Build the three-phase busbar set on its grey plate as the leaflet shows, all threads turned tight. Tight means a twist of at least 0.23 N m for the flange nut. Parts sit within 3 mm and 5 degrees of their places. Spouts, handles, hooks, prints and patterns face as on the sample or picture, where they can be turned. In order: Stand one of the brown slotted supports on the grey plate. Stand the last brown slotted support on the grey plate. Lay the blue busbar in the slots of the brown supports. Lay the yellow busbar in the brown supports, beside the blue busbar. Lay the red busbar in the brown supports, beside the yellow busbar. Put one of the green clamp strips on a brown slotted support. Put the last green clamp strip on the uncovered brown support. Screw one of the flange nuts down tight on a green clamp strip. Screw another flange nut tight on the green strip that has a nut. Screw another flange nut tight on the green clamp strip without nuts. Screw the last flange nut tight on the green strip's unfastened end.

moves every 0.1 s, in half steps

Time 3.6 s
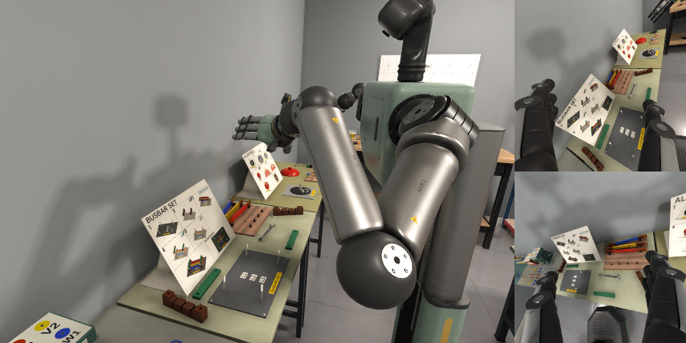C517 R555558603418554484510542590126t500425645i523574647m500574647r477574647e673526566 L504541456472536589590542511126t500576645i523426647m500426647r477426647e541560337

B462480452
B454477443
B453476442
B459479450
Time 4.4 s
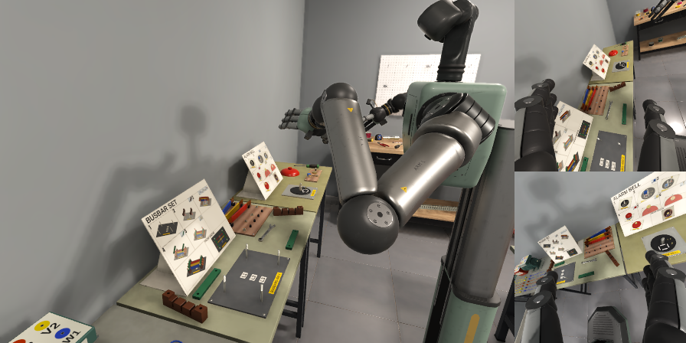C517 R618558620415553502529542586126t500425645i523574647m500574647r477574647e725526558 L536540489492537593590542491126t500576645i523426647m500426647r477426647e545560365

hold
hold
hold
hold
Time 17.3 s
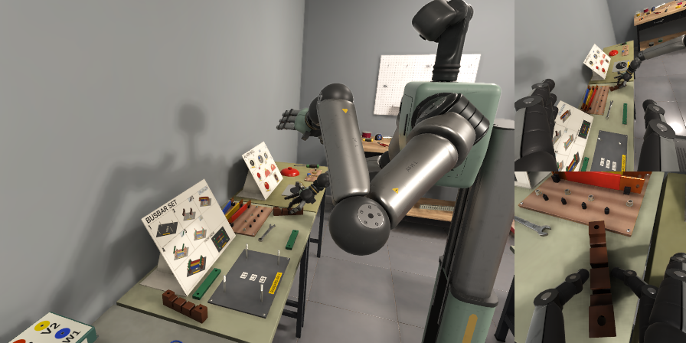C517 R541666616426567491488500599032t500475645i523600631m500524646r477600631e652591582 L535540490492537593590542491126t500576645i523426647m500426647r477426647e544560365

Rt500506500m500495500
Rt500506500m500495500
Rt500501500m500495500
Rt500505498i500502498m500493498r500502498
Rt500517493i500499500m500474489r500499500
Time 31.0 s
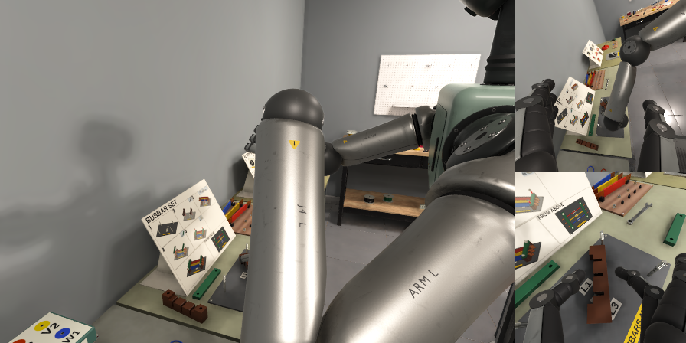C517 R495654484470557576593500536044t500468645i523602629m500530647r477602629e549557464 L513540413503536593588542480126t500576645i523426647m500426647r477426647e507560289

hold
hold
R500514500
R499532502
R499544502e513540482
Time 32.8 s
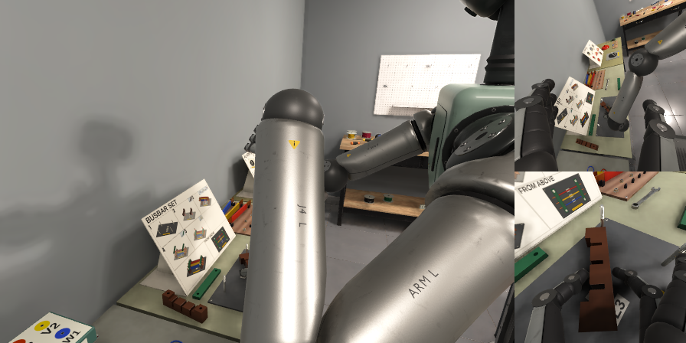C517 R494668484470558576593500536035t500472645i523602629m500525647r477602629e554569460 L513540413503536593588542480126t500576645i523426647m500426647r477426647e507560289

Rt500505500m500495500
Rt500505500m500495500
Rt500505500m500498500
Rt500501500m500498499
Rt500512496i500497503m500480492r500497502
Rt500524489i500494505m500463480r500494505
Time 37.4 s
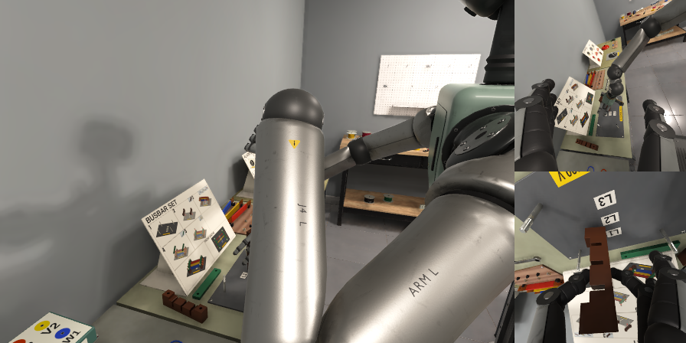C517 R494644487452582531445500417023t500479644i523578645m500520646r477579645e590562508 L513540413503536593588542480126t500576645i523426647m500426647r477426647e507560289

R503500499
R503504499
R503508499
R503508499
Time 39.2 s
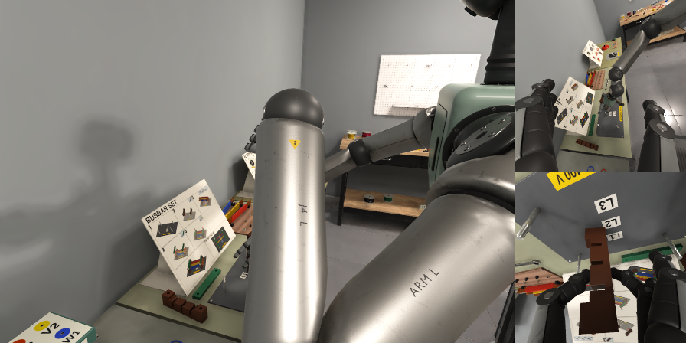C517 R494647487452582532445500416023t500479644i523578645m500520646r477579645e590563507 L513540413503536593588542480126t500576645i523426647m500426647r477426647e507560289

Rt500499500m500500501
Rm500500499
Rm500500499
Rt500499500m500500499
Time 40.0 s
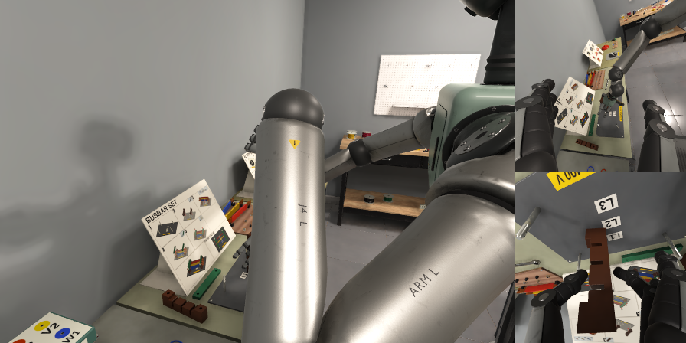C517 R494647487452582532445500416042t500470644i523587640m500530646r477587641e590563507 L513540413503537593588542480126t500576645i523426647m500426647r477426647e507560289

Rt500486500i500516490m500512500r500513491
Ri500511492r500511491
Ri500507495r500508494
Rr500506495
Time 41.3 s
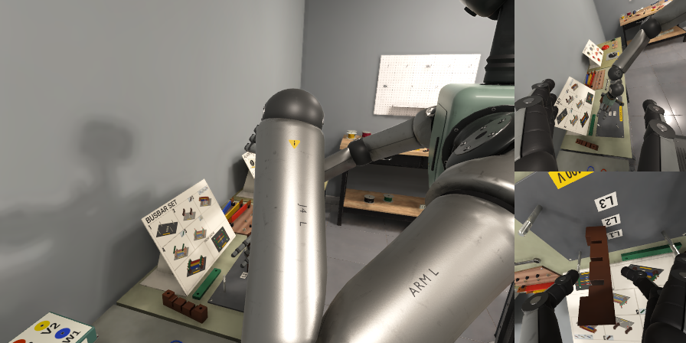C517 R494644488452582531445500416063t500458644i523602629m500539646r477602629e590562508 L513540413503537593588542480126t500576645i523426647m500426647r477426647e507560289

R500432500
R501420498
R500420500499494497500
R499430502499486495500
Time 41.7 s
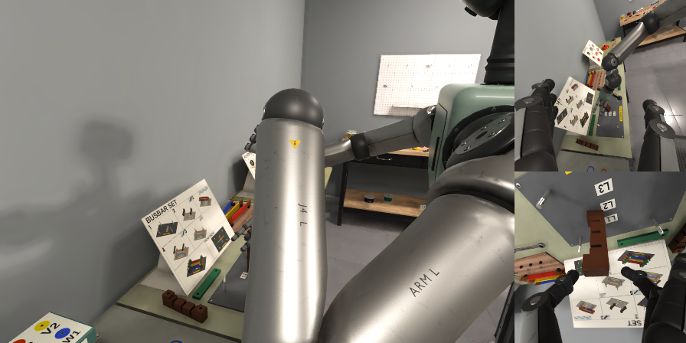C517 R494628488452582530448500415063t500458644i523602629m500539646r477602629e590558510 L513540413503536593588542480126t500576645i523426647m500426647r477426647e507560289

R500448504497472489500
R501464505495460485500t500502500m500498500
R502476508494448487500t500505500m500495500e521462524
R503482511493436489500t500509500m500491500e525468521
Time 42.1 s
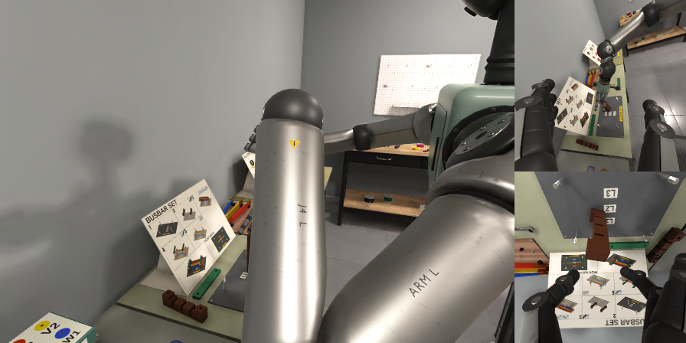C517 R494622489453588511479501402059t500460644i523602629m500537646r477602629e593550514 L513540413503536593588542480126t500576645i523426647m500426647r477426647e507560289

R501484510491430492500t500510500m500495500e524472518
R501488510488428497500t500505500m500495500e518480513
R502492508489428503500t500504500m500496500
R501492510490428510500t500503500m500494499
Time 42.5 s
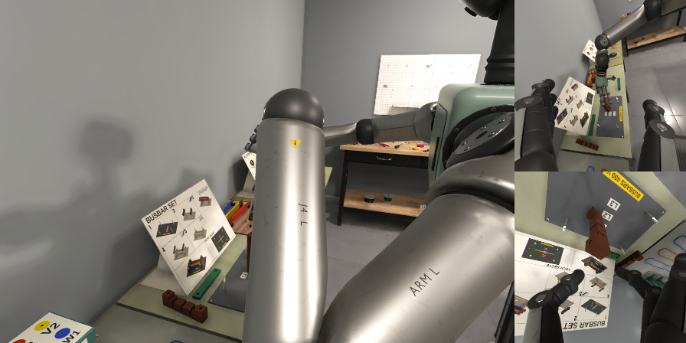C517 R494620490457588481532495405046t500467644i523602630m500531646r477602629e598546517 L513540413503537593588542480126t500576645i523426647m500426647r477426647e507560289

R500496507489430515500t500514497i500498502m500479494r500496504
R502496508487432518500t500502500i500500499m500499500r500501500
R501500505488440521500t500509499i500499501m500489498r500498502
R501502505490450522500t500496501i500501499m500510503r500501499
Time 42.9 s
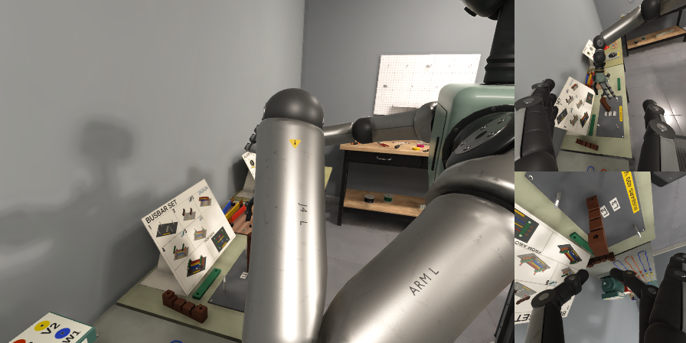C517 R494620491461580454572495431029t500474644i523600632m500521644r477601631e596545517 L513540413503537593588542480126t500576645i523426647m500426647r477426647e507560289

R502508504492462518500t500496501i500503497m500507502r500502498
R503512502494474515500i500503497
R503514499497486510500
R504514498i500503497
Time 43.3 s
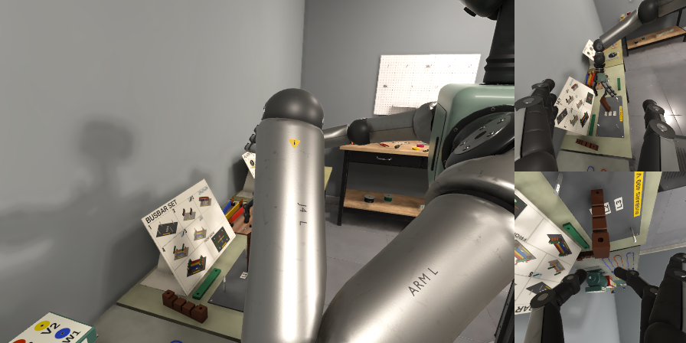C517 R494622492463574444583500444041t500470645i523600631m500528647r477601631e593546515 L513540413503537593588542480126t500576645i523426647m500426647r477426647e507560289

R502508497500498500500
hold
hold
hold
hold
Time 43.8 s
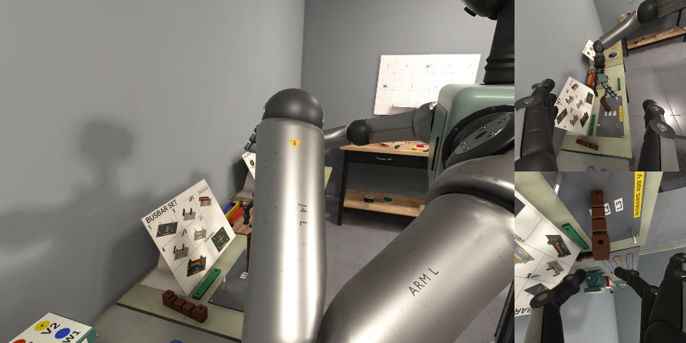C517 R494623492463574444583500445041t500470645i523600631m500529647r477601631e592546515 L513540413503537593588542480126t500576645i523426647m500426647r477426647e507560289

R504516498
R505538496500502500500
R506558494
R505568496
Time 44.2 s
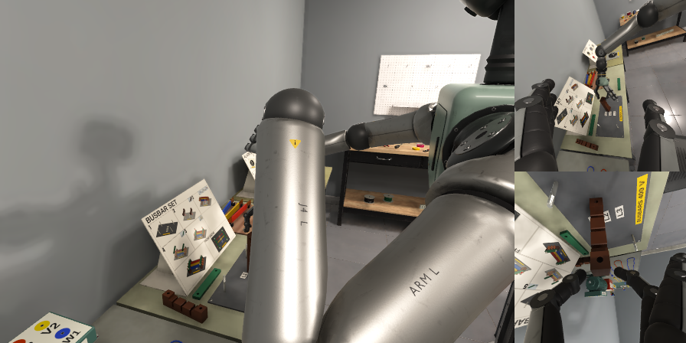C517 R495633491463574444583499444041t500470645i523600631m500529647r477601631e591550513 L513540413503537593588542480126t500576645i523426647m500426647r477426647e507560289

R503570495
R504564498
R504550498502502501500
R503538499
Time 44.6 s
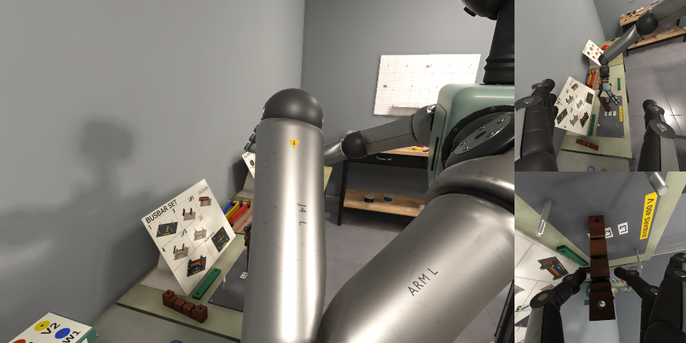C517 R495646491462574445583500444041t500470645i523600631m500529647r477601631e587556509 L513540413503537593588542480126t500576645i523426647m500426647r477426647e507560289

R503522499
R504514498
hold
hold
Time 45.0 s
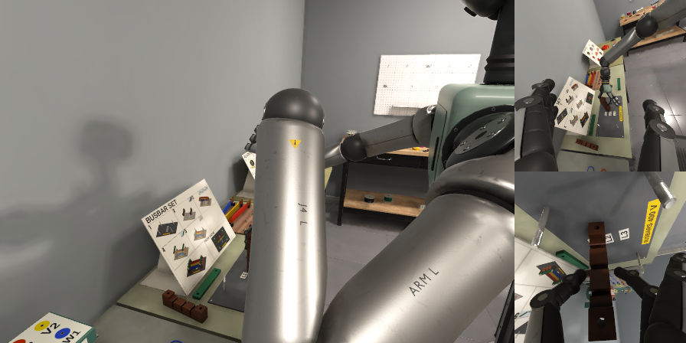C517 R495649491462574445582500443041t500470645i523600631m500529647r477601631e586558507 L513540413503537593588542480126t500576645i523426647m500426647r477426647e507560289

Rt500501500i500502498m500498500r500502498
Rt500504500m500495500
hold
Rt500504500m500495500
Rt500504500m500495500
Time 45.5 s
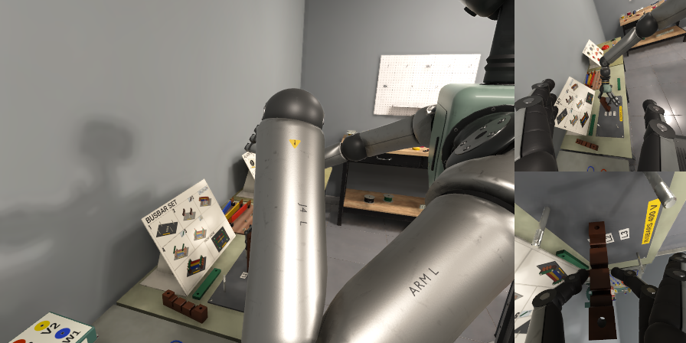C517 R495649491462574445582500443032t500473645i523600632m500524647r477600631e586558507 L513540413503537593588542480126t500576645i523426647m500426647r477426647e507560289

Rt500504500m500495500
Rt500504500m500495500
Rt500504500m500495500
Rt500504500m500499500
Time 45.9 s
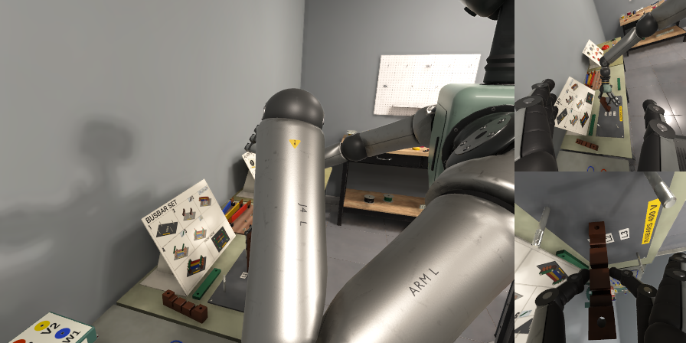C517 R495649491462574445582500443025t500477645i523600632m500520647r477600631e586558508 L513540413503537593588542480126t500576645i523426647m500426647r477426647e507560289

Rt500505498m500490496r500502498
Rt500517493i500500499m500472486r500499501
Rt500528486i500497502m500457473r500496503
Rt500531484i500494504m500456471r500494505
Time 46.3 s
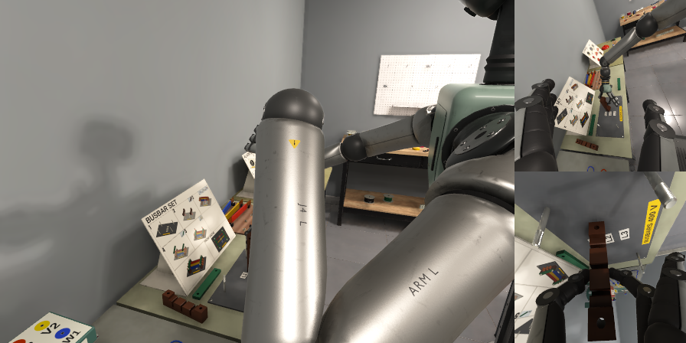C517 R495649491462574445582500443021t500479644i523595636m500518645r477598634e586558507 L513540413503537593588542480126t500576645i523426647m500426647r477426647e507560289

Ri500495504r500493505
Ri500497502r500494505
Ri500499501m500456472r500494504
Rr500494504
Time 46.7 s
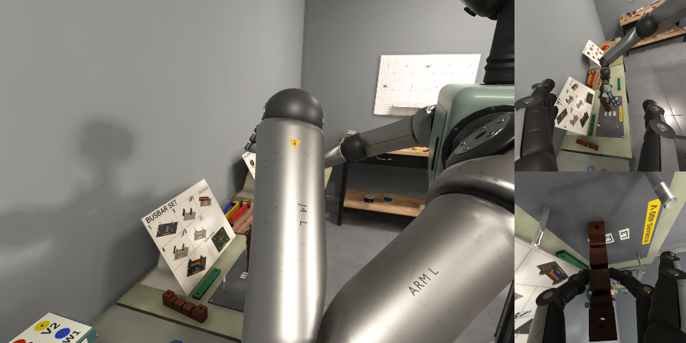C517 R495649491462574445582500443021t500479644i523590639m500518646r477590639e586558507 L513540413503537593588542480126t500576645i523426647m500426647r477426647e507560289

Ri500498501
Ri500499501r500495503
hold
Ri500498501
Ri500499501r500498501
hold
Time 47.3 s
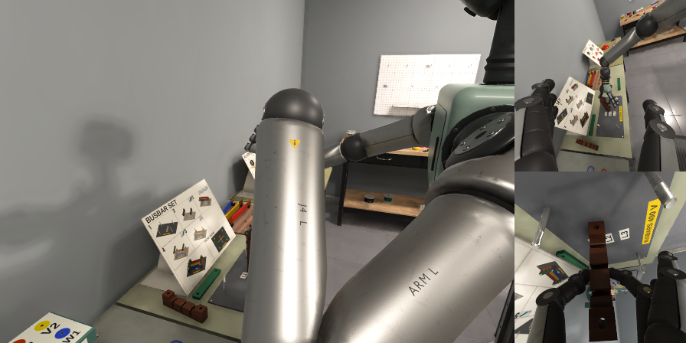C517 R495649491462574445582500443021t500479644i523588641m500518646r477584643e586558507 L513540413503537593588542480126t500576645i523426647m500426647r477426647e507560289

Ri500498501r500498501
Ri500499500r500498501
R501488498
R501474498i500498501r500498501
R503454499i500496502
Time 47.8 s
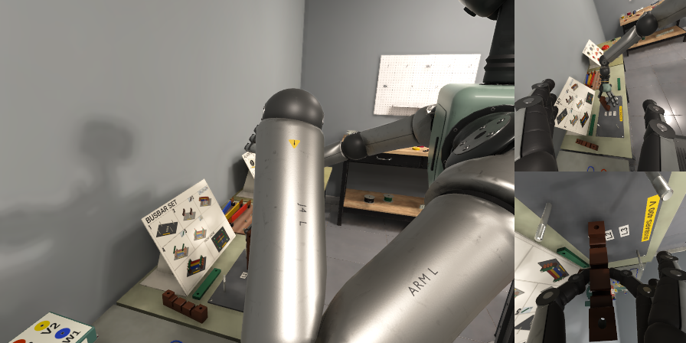C517 R494646491462574445582500443021t500479644i523586642m500518646r477582644e587557508 L513540413503537593588542480126t500576645i523426647m500426647r477426647e507560289

R504436498
R503432499502498501500
R503436499506494506500i500497502r500499500
R506452501512488511500
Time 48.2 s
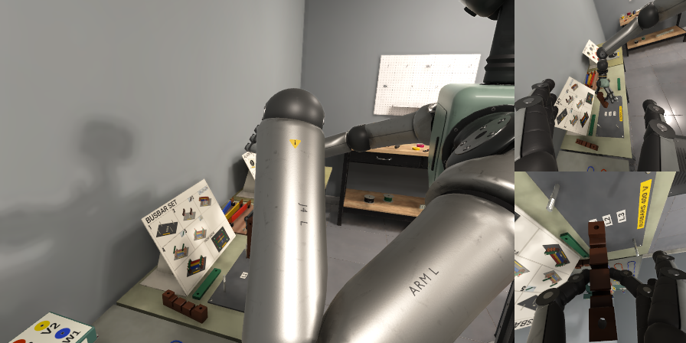C517 R495632491462575447584505446021t500479644i523582644m500518646r477581644e592551513 L513540413503537593588542480126t500576645i523426647m500426647r477426647e507560289

R509466505523482520500i500497501r500498500
R512480507533476526500i500500499r500497501
R513486510542470531500
R515488511548464532500i500498501
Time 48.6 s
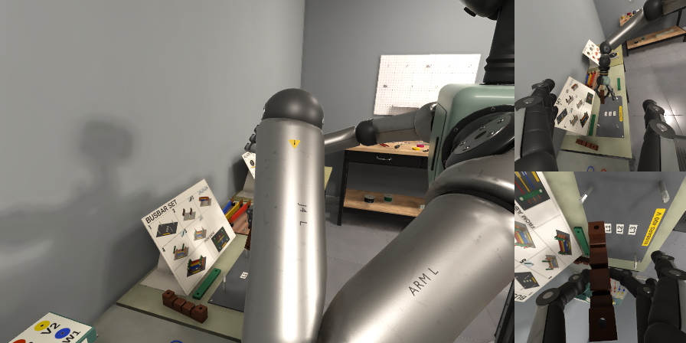C517 R497629493455580460589535469021t500479644i523581644m500518646r477578645e600547518 L513540413504537593588542480126t500576645i523426647m500426647r477426647e507560289

R515492511551462532500
R515496511552462530500
R515496511556460527500
R515496511558460524500
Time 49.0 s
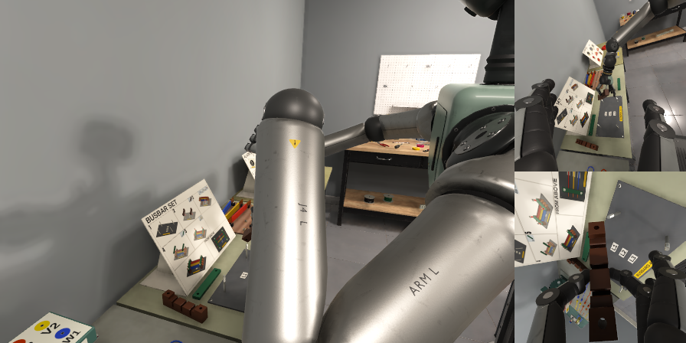C517 R499628496446582479581557514021t500479644i523578645m500518646r477578645e608543521 L513540413503537593588542480126t500576645i523426647m500426647r477426647e507560289

R515498511559460522500
R517500510558460520500e518488506
R516498509560460516500
R515500511561462514500
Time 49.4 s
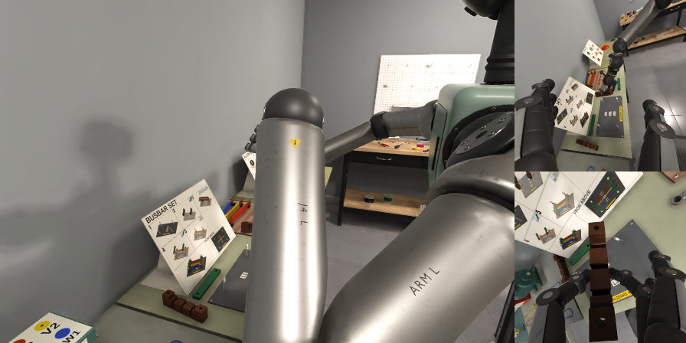C517 R502628499439579499563550560021t500479644i523578646m500518646r477578645e612541522 L513540413503537593588542480126t500576645i523426647m500426647r477426647e507560289

R515506511562462513500
R516514512562464508500
R515522511559468506500
R514536508553472505500
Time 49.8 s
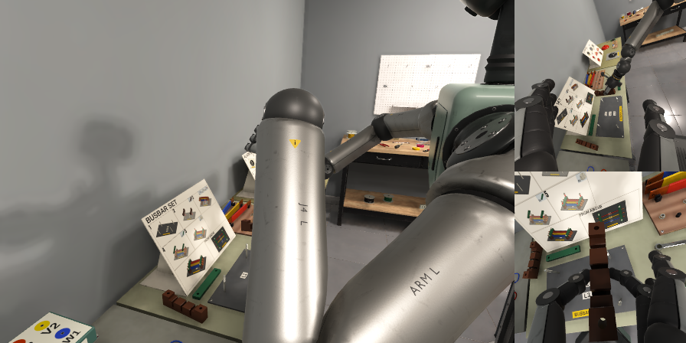C517 R505632502432572516542519589021t500479644i523578646m500518646r477578645e615542522 L513540413503537593588542480126t500576645i523426647m500426647r477426647e507560289

R510550506543478502500
R510556503532484500500
R504550500518490501500
R503536499508496502500e477516491
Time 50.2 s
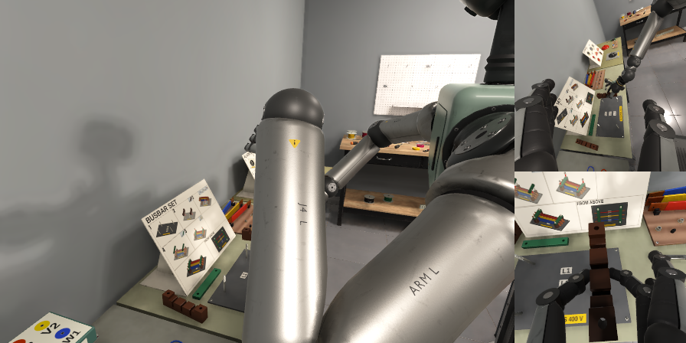C517 R505644504430568523532501595021t500479644i523578646m500518646r477578645e612548520 L513540413503537593588542480126t500576645i523426647m500426647r477426647e507560289

R504522498
R501508498500500500500
R503504499
hold
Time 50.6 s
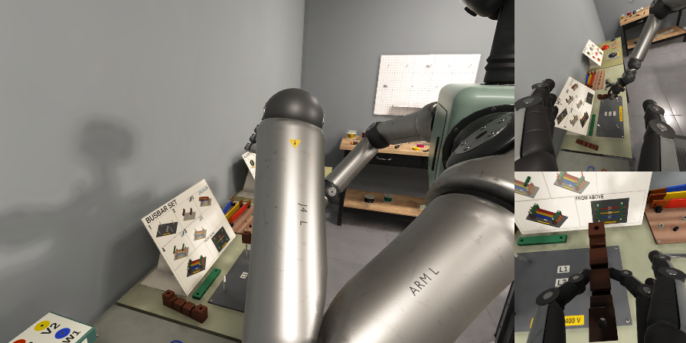C517 R506646504430568524532500595021t500479644i523578646m500518646r477578645e609549519 L513540413503537593588542480126t500576645i523426647m500426647r477426647e507560289

hold
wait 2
R502500497502500501500
R502504497502500504500
R504508498502502504500e481498496
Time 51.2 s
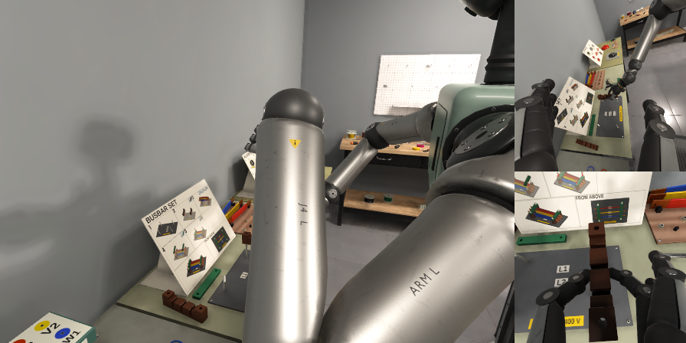C517 R506647504429566525532500595021t500479644i523578646m500518646r477578645e609550519 L513540413503537593588542480126t500576645i523426647m500426647r477426647e507560289

R503508499502502504500e477498496
R502508497e484504495
R501506498501500503500e490504497
R503506499
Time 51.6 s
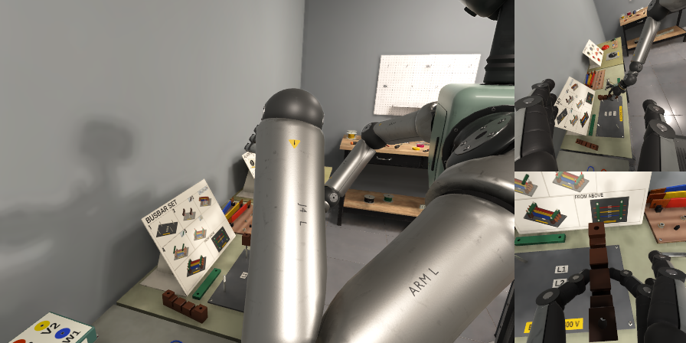C517 R506650503428565525533500594021t500479644i523578646m500518646r477578645e606550518 L513540413503537593588542480126t500576645i523426647m500426647r477426647e507560289

R503506499
R503506499
R501506498
R501504498
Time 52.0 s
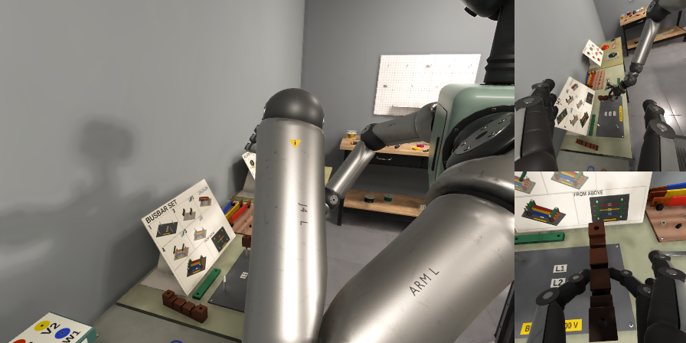C517 R506651503428565525533500594021t500479644i523578646m500518646r477578645e605551518 L513540413503537593588542480126t500576645i523426647m500426647r477426647e507560289

hold
hold
R503500499
R503514499
R504532498
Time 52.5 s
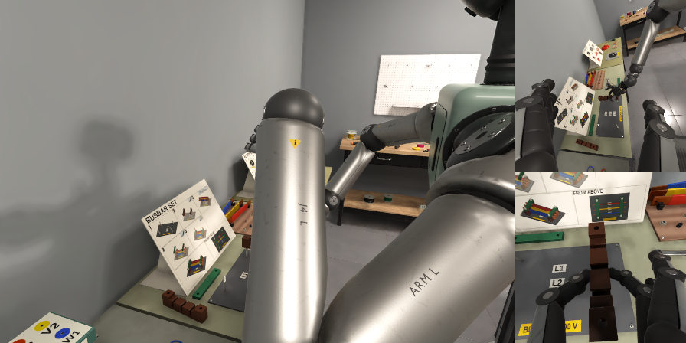C517 R506653504428565526533500594021t500479644i523578646m500518646r477578645e604552517 L513540413503537593588542480126t500576645i523426647m500426647r477426647e507560289

R504546498
R501548498
R503540499
R502526497
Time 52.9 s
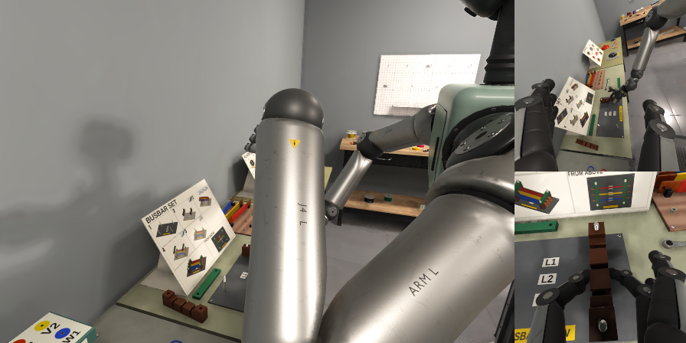C517 R505663504428565525533500594021t500479644i523578646m500518646r477578645e601558514 L513540413503537593588542480126t500576645i523426647m500426647r477426647e507560289

R502516497
R503508499t500523490m500465481
R503502499t500508498m500487496
Rt500499500m500500501
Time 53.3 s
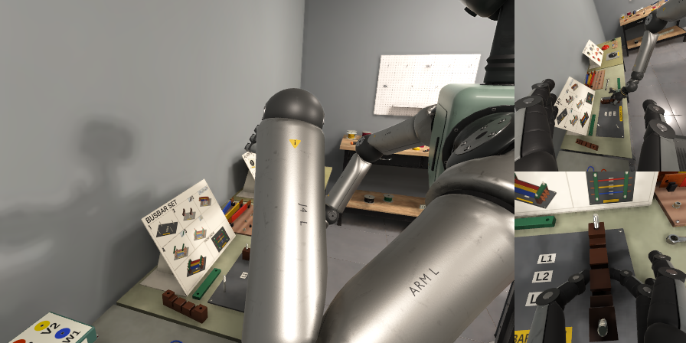C517 R506666503428565525533500594021t500479644i523578646m500518646r477578645e600560513 L513540413503537593588542480126t500576645i523426647m500426647r477426647e507560289

Rm500501500
Rt500499499
Rm500500499
Rt500498500m500501499
R503496499t500492500i500508496m500507499r500508496
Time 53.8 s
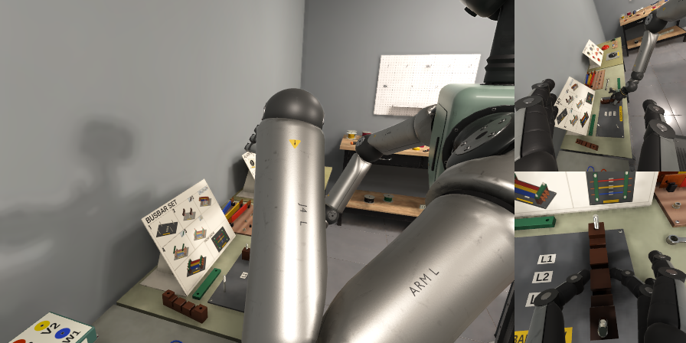C517 R505666503428565526533500594027t500477644i523578646m500521646r477578645e600560513 L513540413503537593588542480126t500576645i523426647m500426647r477426647e507560289

R503484499t500490501i500514492m500509500r500516491
R501468498t500493501i500515491r500517490
R501450498t500497501i500513491m500504501r500516490
R503438499i500512491r500510492
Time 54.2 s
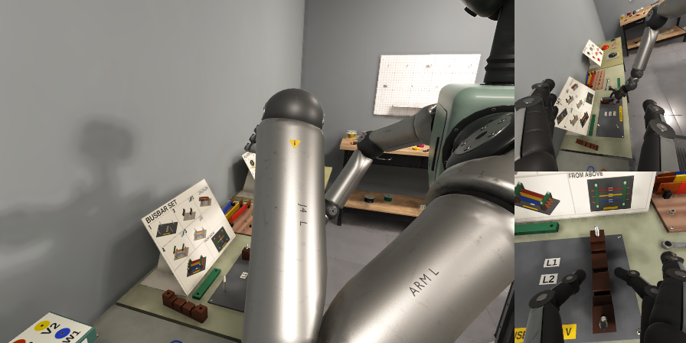C517 R505659503428565526533500594042t500469644i523592637m500529646r477595636e602556515 L513540413503537593588542480126t500576645i523426647m500426647r477426647e507560289

R503434499i500509493r500507494
R500434500i500506495r500504496
R498442499i500504497
R501458498r500502499
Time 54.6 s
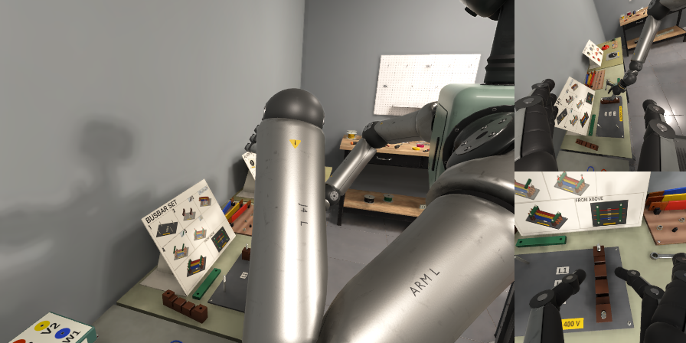C517 R506646503428565526533499594043t500469645i523601630m500530647r477601630e607548519 L513540413503536593588542480126t500576645i523426647m500426647r477426647e507560289

R503478499
hold
R500496500
hold
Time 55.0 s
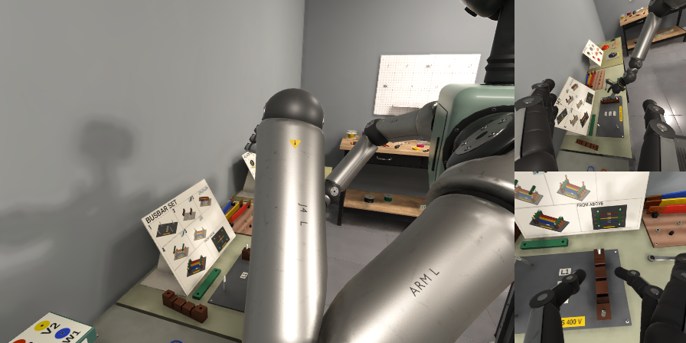C517 R506643503428565525533499594043t500469645i523602629m500530647r477603629e608547520 L513540413503537593588542480126t500576645i523426647m500426647r477426647e507560289

R501498498
B501497509
B502491524
B504484542
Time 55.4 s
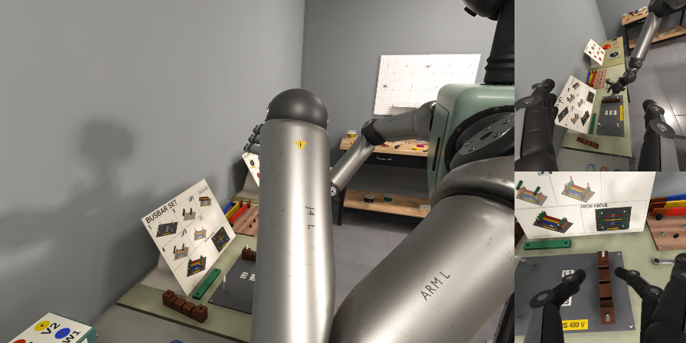C517 R502643501427565523530499595043t500469645i523602629m500530647r477603629e604547521 L512540411500536593589542483126t500576645i523426647m500426647r477426647e510560287

B506479555
B507477562
B507476562
B506478557
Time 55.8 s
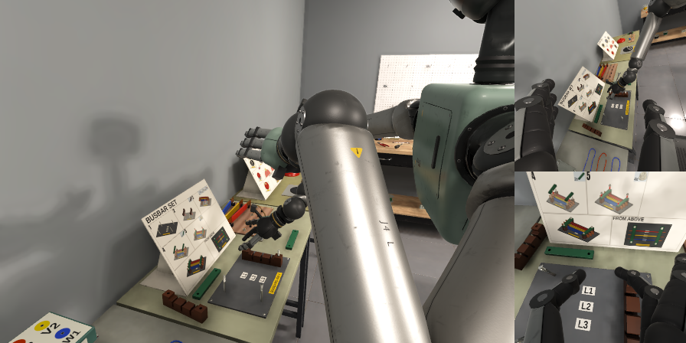C517 R483643490424565510513500599043t500469645i523602629m500530647r477603629e580547527 L509540403484537592591542499126t500576645i523426647m500426647r477426647e528560280

B504483547
B503490529
B501496512
hold
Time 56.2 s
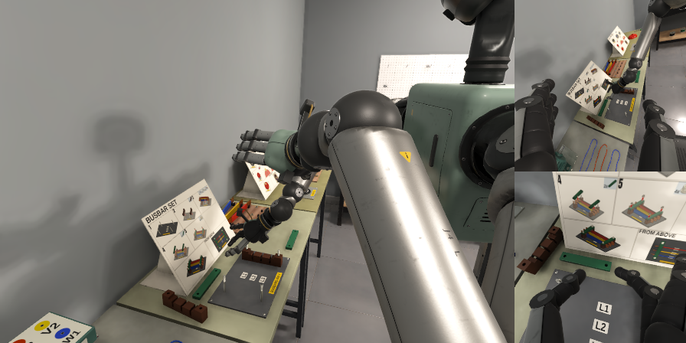C517 R474643482424565503503500600043t500469645i523602629m500530647r477603629e567547528 L508540398475537590590542508126t500576645i523426647m500426647r477426647e539560277

hold
hold
hold
hold
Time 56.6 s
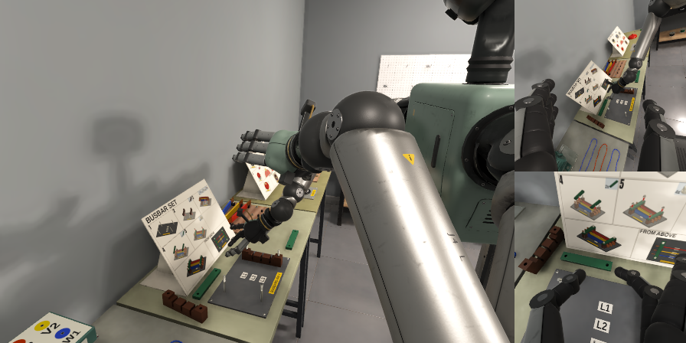C517 R474643481424565503503499600043t500469645i523602629m500530647r477603629e567547528 L508540397475536590590542508126t500576645i523426647m500426647r477426647e539560277

R488498481501506498500
R474498457502512497500
R462498434504518498500
R451500421505522496500e416524426
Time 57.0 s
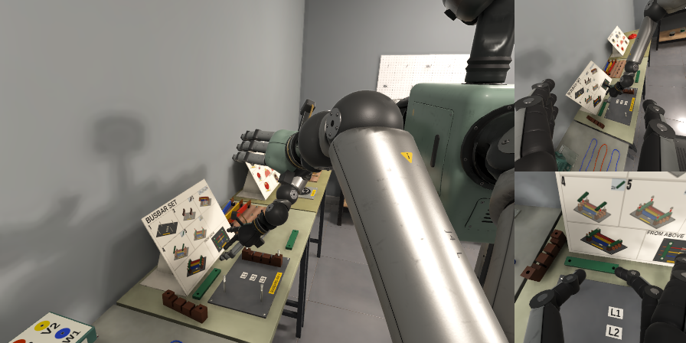C517 R469643474425566509511498599043t500469645i523602629m500530647r477603629e559550522 L508540398475537590590542507126t500576645i523426647m500426647r477426647e539560277

R442500409506526497500e410536404
R438498407508528498500
R444504405508528498500
R444506405507528500500
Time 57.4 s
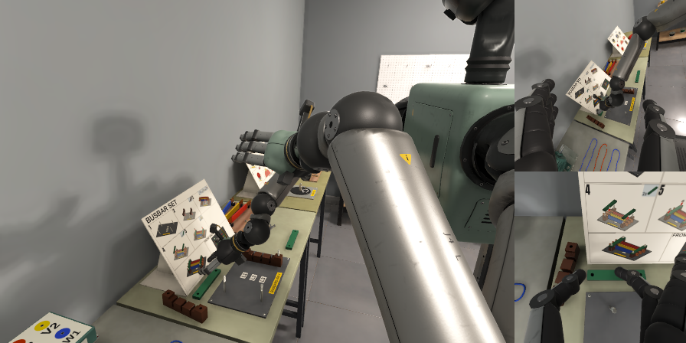C517 R455644455430566527530493595043t500469645i523602629m500530647r477603629e543560500 L508540397475537590590542508126t500576645i523426647m500426647r477426647e539560277

R450516414506526501500
R457524427506522501500
R470530448505516503500
R482532471503510502500
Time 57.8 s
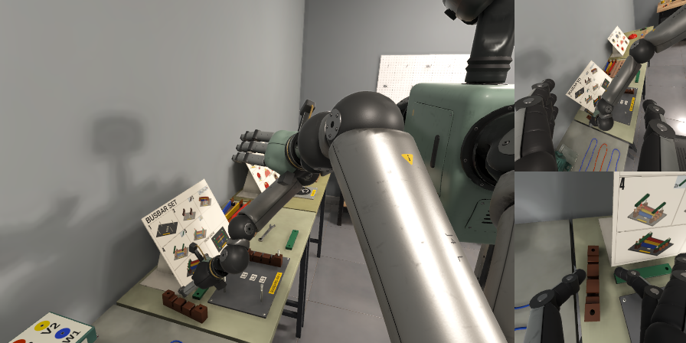C517 R446649439436565541546490588043t500469645i523602629m500530647r477603629e536570472 L508540397475536590590542508126t500576645i523426647m500426647r477426647e539560277

R492526491
R500516500
R502506504
hold
